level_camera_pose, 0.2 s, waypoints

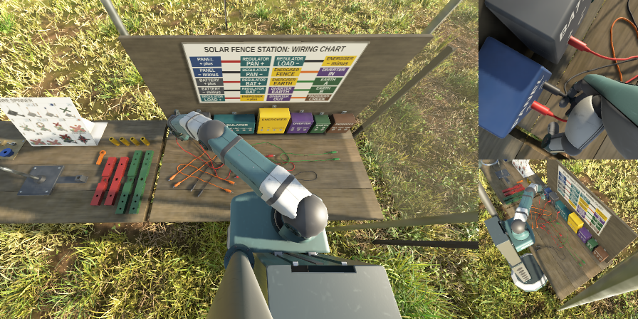R -387 816 560, -76 58 28, 61 79 -1, 18, tips 17 25 107, 17 72 107, 7 43 73. Base. Head 0 64. Camera 899, 0 90 44, 100 0 0
R403704390424558528561579499018t500500500i500500500m500500500 B500500500 E500500

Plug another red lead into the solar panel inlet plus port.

R408697388422559523562578508016t500500499i500496500m500500501 B500500501
